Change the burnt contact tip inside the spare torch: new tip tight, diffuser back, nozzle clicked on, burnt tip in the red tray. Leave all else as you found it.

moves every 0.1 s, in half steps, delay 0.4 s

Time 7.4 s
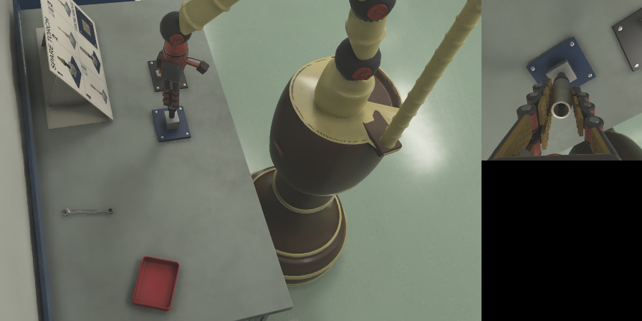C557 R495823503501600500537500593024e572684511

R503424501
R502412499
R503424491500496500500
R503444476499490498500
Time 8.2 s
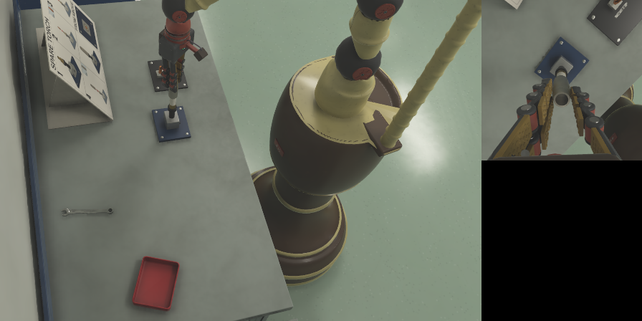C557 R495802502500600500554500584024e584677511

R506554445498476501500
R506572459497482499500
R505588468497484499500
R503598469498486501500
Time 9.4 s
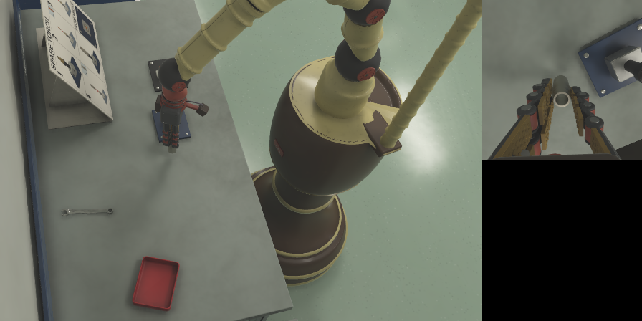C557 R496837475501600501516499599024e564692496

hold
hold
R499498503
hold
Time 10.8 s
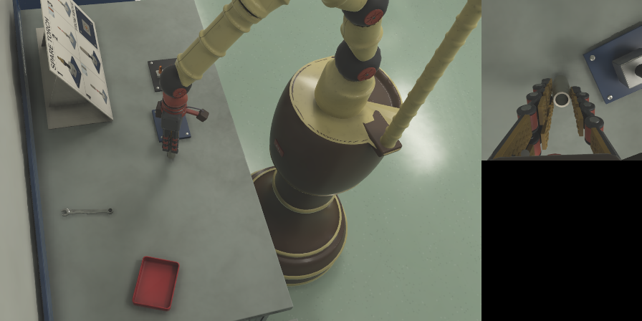C557 R496841474500600500516500599024e562693496

hold
hold
hold
hold
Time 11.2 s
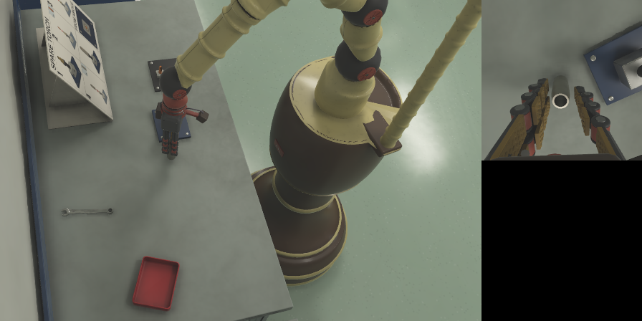C557 R496842474500600500516500599043e562693496

hold
R501466502
R502432506500498500494
R502402521500492500500
R502394539499484498500
R496394555499476498500
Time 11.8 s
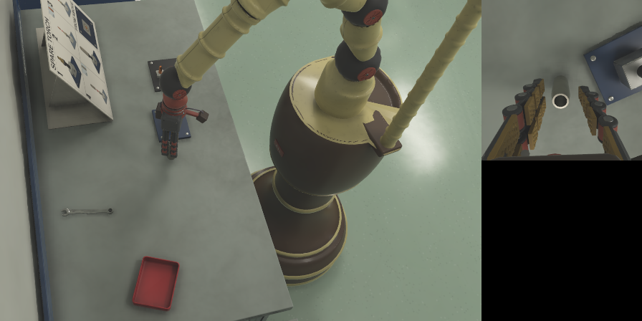C557 R496840474500600500516500599046e563692496

R496406570499472498500
R495430585502464499500
R495456597502460499500
R495480585502464499500
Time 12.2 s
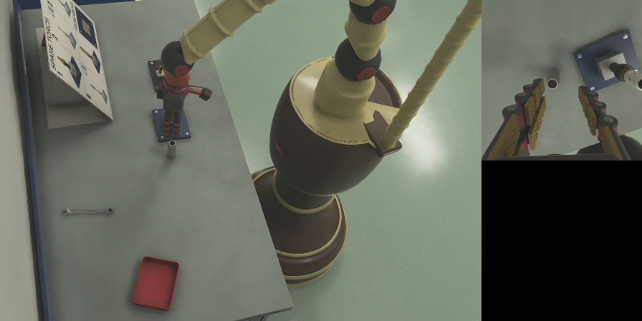C557 R496819481500600499505501600045e575683503

R497494564502474499500
R499500534503486501500
hold
hold
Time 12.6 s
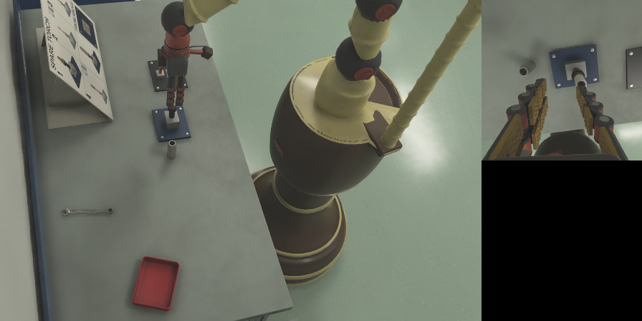C557 R495808499500600499478501598040e580679511

hold
R503496501500500500500
hold
R503506501
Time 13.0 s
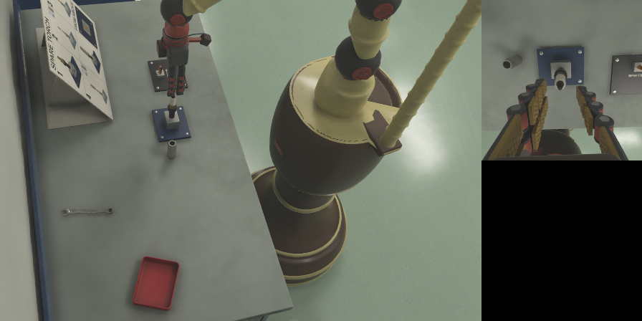C557 R494809504500600500472500596040e580679512

R504526499
R504538499
R502538499
R502534499
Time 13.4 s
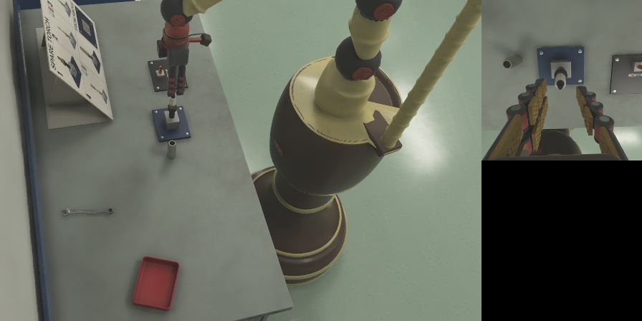C557 R494809504500600500472500596040e579679512

R504534499
R504532499
R503530501
R503520501
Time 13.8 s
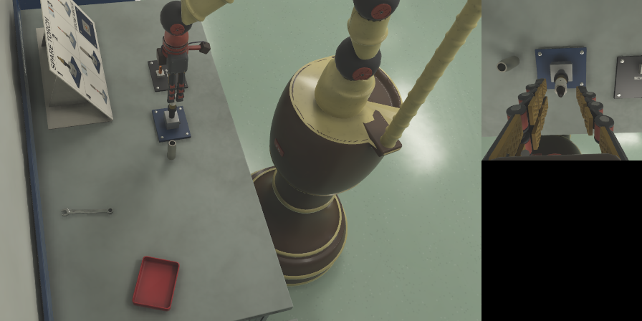C557 R494818503500600500472500596041e575682511

R503508501
hold
hold
R503496501500500500473
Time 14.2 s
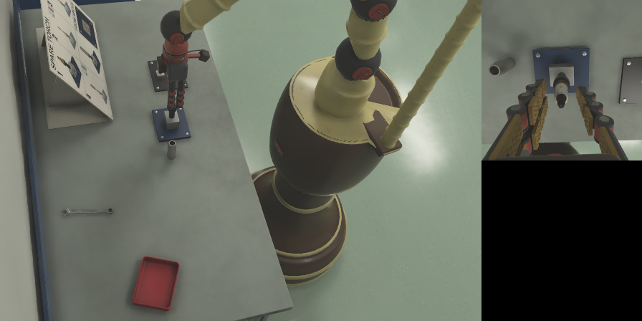C557 R495824503501600500472500596040e571684511

hold
hold
hold
hold
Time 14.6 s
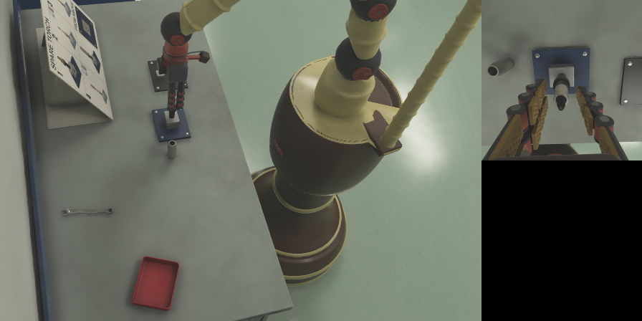C557 R495825503500600500472500596040e571684511

hold
hold
hold
hold
hold
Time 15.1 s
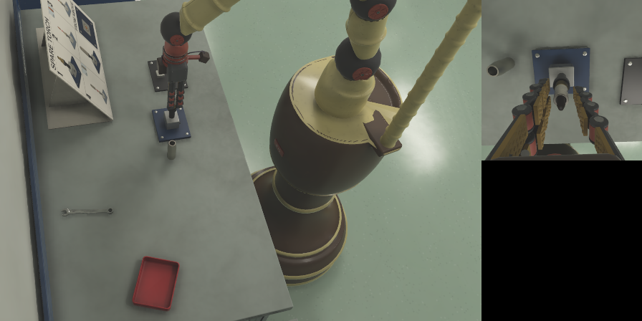C557 R495825503500600500472500596024e571684511

R501498502500500500494
hold
hold
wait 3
R503468501
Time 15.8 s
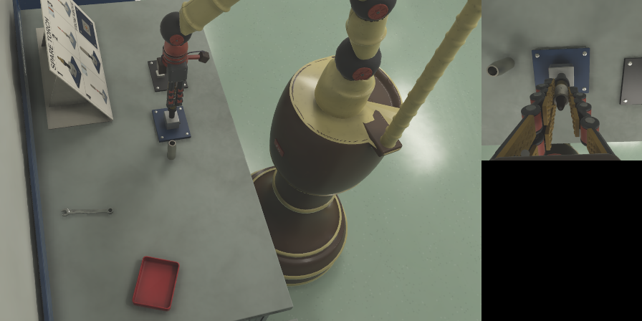C557 R495825504501600500472500596017e571684511

R503436501
R503416501
R507420496
R517438479
R529458464
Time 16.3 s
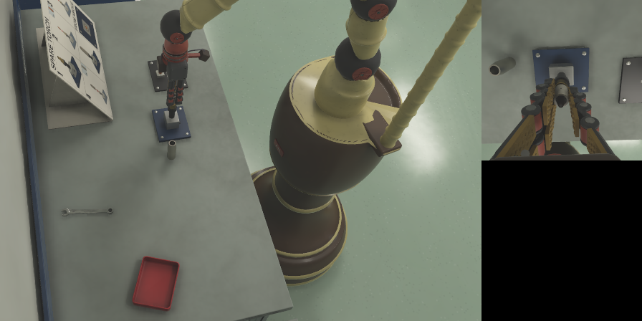C557 R494819504500600500472500596017e575682511

R542486448
R549508440
R547536444
R539558454
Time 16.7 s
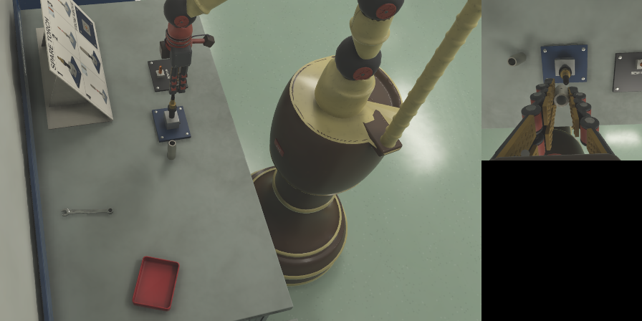C557 R498806500500600500472500596017e584677511

R533586463
R529602468
R528608469
R525602473
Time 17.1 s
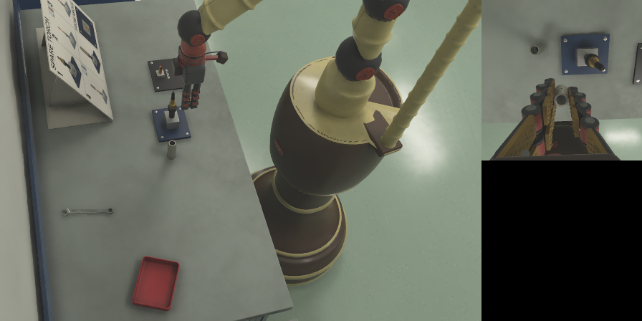C557 R507813488500600500472500596017e586678507

R521580481
R515554490
R508526497
hold
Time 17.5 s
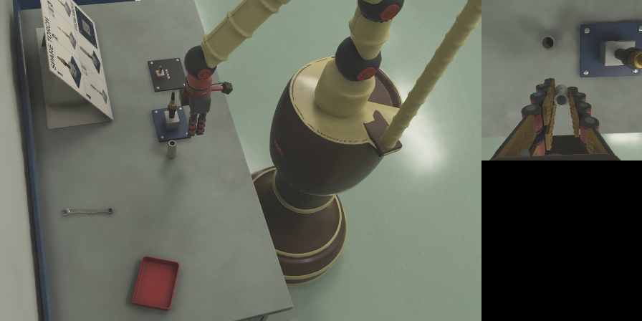C557 R513835481501600500472500596017e575685501

hold
R499520503
R499540503
R501544502
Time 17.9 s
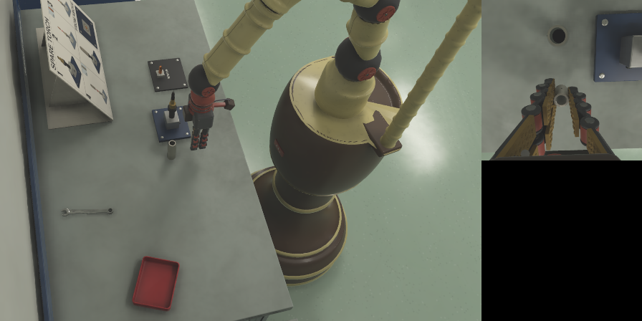C557 R514843479501600500472500596017e572688499

R500530500499500503519
R503514501
R504502502
R502498503500500500500
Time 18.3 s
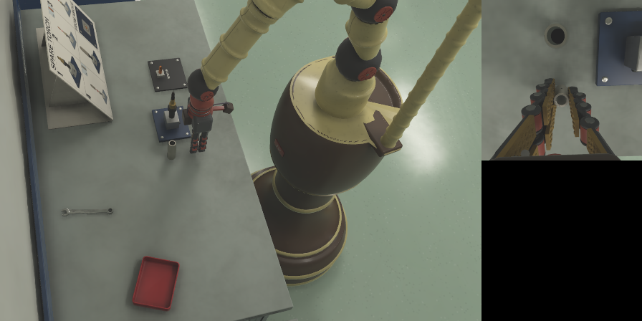C557 R514850479501600500472500596017e567692498

hold
hold
hold
hold
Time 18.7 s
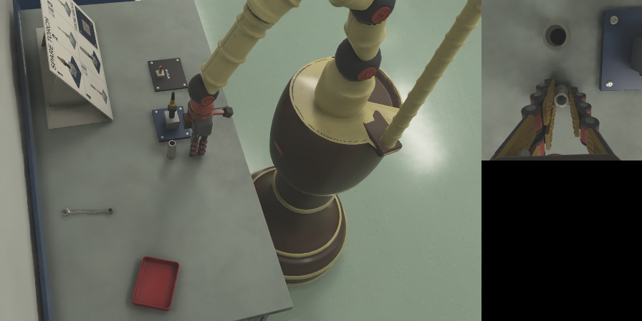C557 R514852479500600500472500596022e566693497

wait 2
R501468502
R500436500
R497414499500496500500
R495412496500490500494
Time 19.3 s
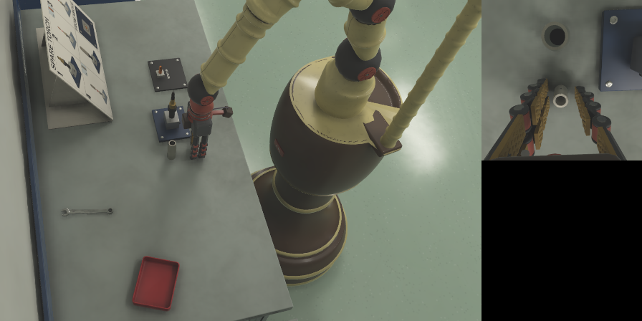C557 R514852479500600500472500596036e566694497

R482428488500478500500
R468452478500464500500
R452478467501448497500
R438494458499432498500
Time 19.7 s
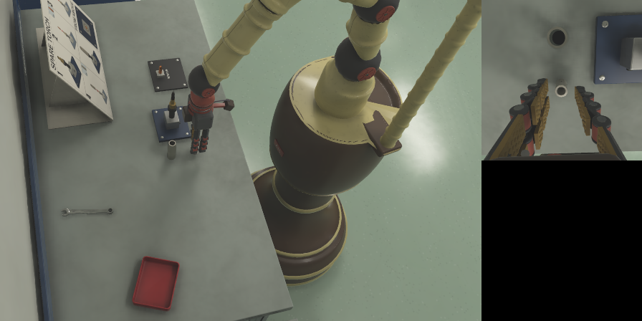C557 R514839479500600500470500596036e575686500

R425500446500412500500
R415498439498400501500
R412498437498396501500
R412498437497394502500
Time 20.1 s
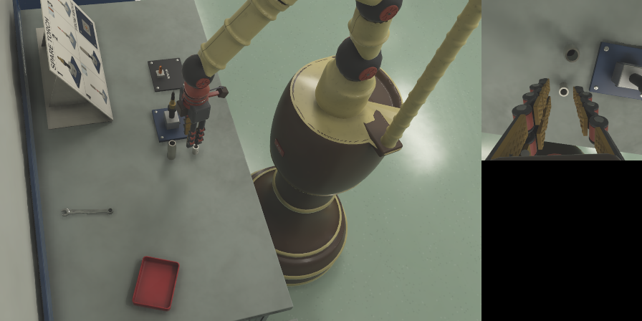C557 R506831473501600500443500582030e572687497

R412498437497392502500
R409498436497394502500
R409500436498394501500
R410500438498394501500
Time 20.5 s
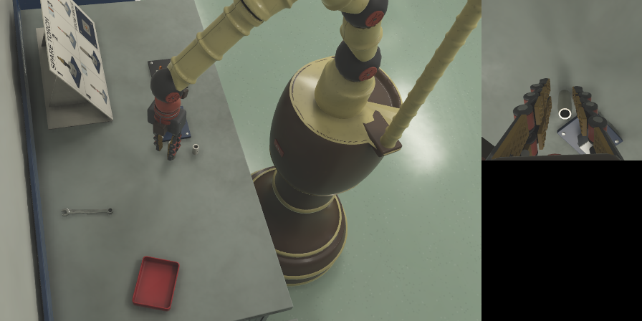C557 R488831460501600501402501522030e559695489

R412498437497394502500
R412498437497394502500
R413498438497398502500
R419500444497406502500
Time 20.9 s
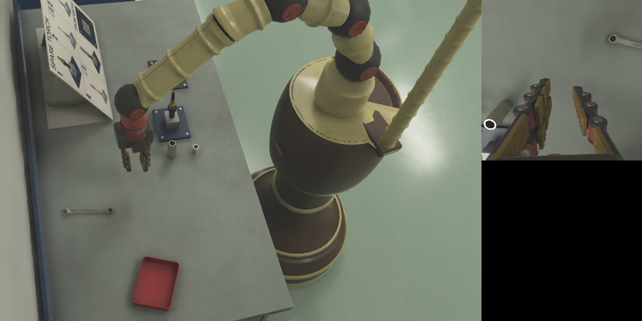C557 R468832445501600501416502446030e547708481

R438498458497426502500
R459498472497448502500
R482494488498472504500
hold
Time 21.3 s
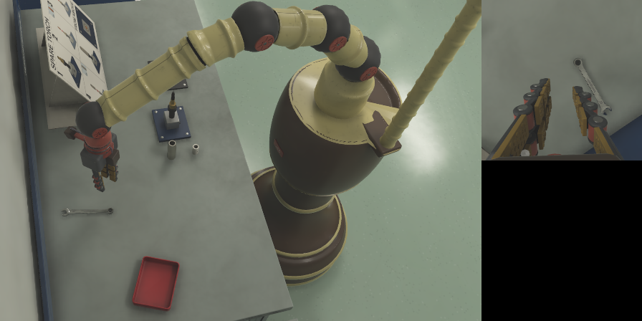C557 R449832431501600501477501403030e535725473

R502496503
hold
R499504503
R496528498
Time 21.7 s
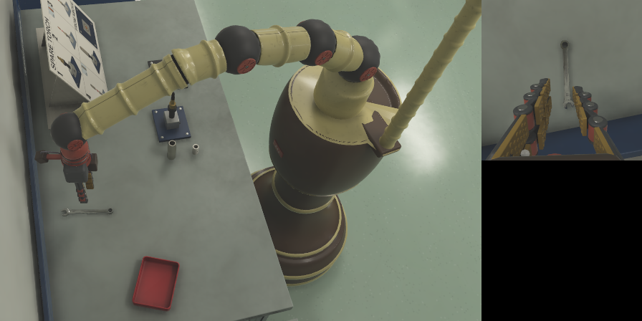C557 R441832425500600500510500400030e532731471

R496554493
R496570491
R494566492500498500500
R498552497
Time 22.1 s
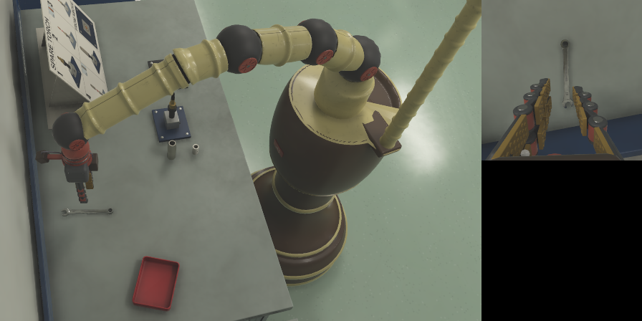C557 R441833425500600500509500400030e531733470

R500536500
R501526502
R502524503498500501500
R502516503
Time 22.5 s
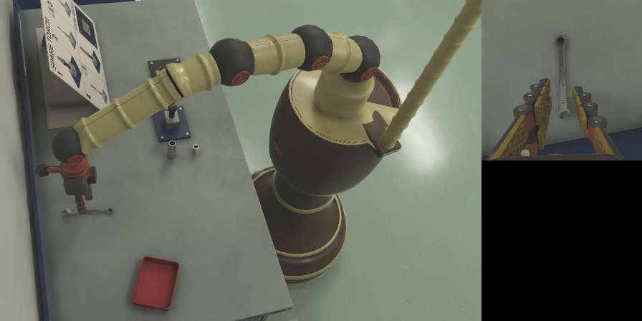C557 R439848423501600501510501401030e528744468

hold
R502504503500500500490
R502504503500500500490
R502504503499500498490
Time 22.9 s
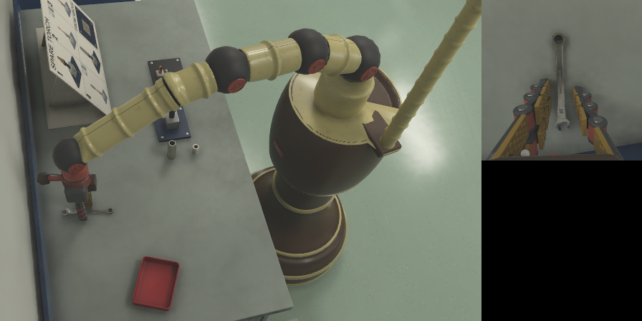C557 R439853422500600500510500401030e527747468

hold
R502506503500500500500
R504504502500500500490
R505504504499500498480
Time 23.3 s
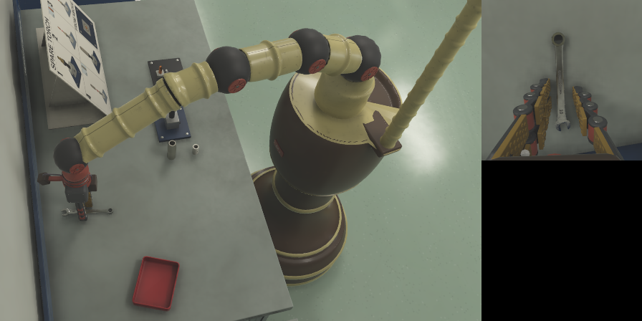C557 R439853422500600500510500401030e527747468

R505504504
hold
hold
hold
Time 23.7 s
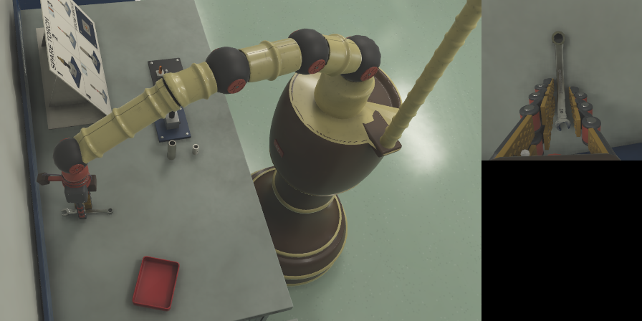C557 R439854423500600500510500400020e527747468

hold
hold
hold
hold
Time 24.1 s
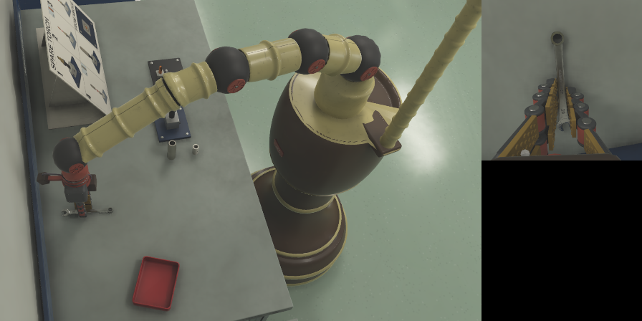C557 R439854423500600500510500400012e527747468

hold
R506478506500504500500
R511454512500514500500
R516442530500534500500
R525452551500556500500
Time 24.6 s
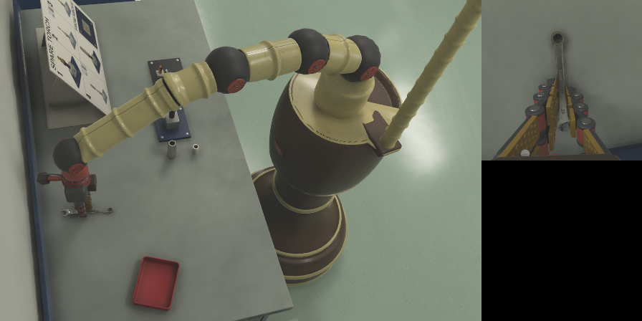C557 R439854423500600500510500400011e527747468

R531464568499576498500
R536468579499592498500
R538468585502600499500
R541468586503602498500
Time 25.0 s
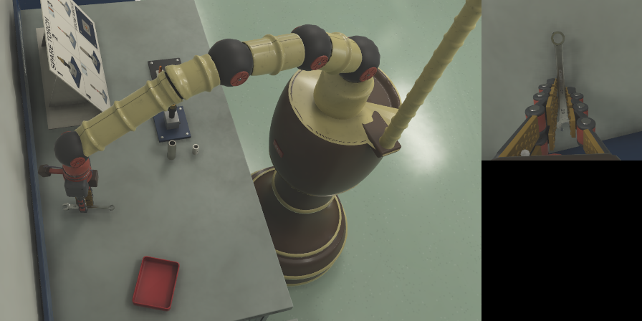C557 R441846427500600500492500400011e531735472

R541468586502602499500
R541468586502602499500
R540466584501602497500
R538468585501604497500
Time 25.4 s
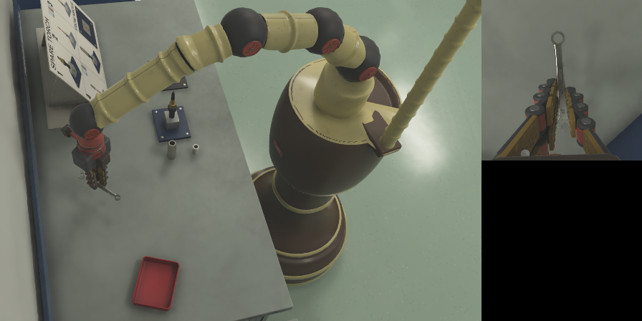C557 R449840443499600499431499428011e536720481

R539468587501604497500
R541468586503602498500
R541468586503602498500
R540468584502602499500
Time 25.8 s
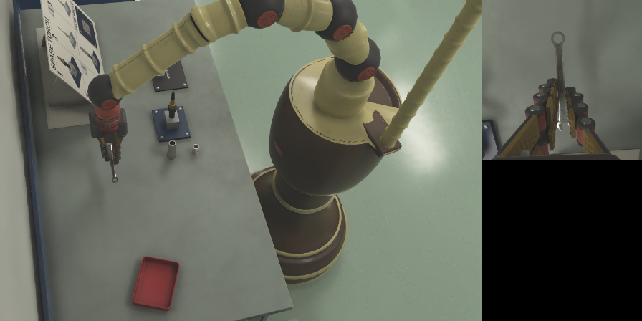C557 R457834461499600499400499496011e544708491

R540468584501602497500
R540470581501600497500
R535472570502588499500
R529476558502572499500
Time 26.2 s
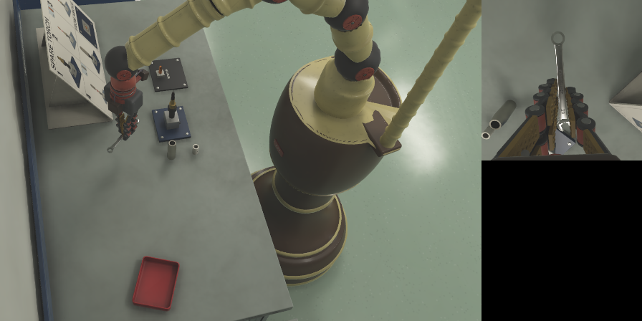C557 R465828480499600499425500566011e551698501

R530484540502546499500
R528490524502524499500
R519494511502510499500
hold
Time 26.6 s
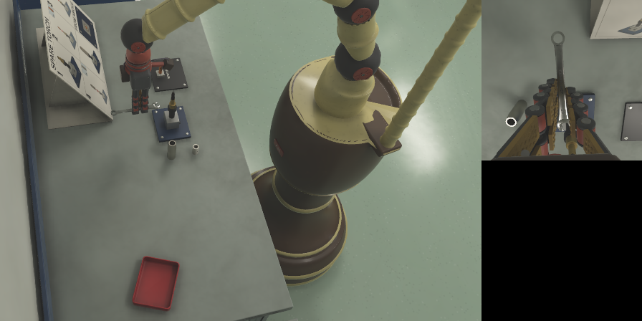C557 R472822496499600499484501599011e559692508

hold
hold
hold
hold
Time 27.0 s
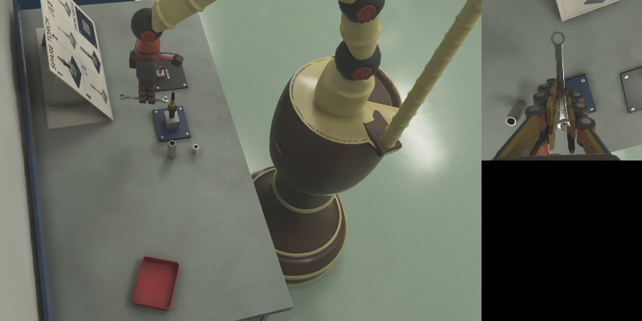C557 R477821501500600500501500600011e561690510

R506496498
R506496498
hold
hold
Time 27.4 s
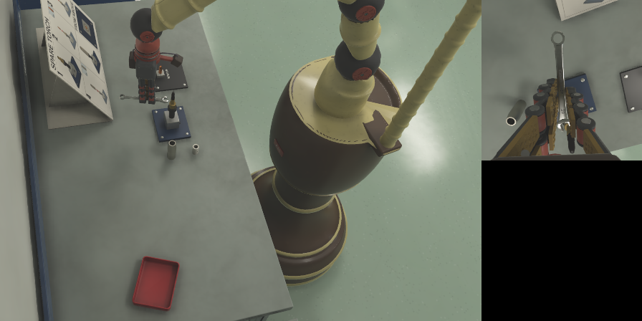C557 R476821501500600500501500600011e561690510

R503496501
hold
R505494504500504500500
R509494506500508500500
R512494507500508500500
R513496505
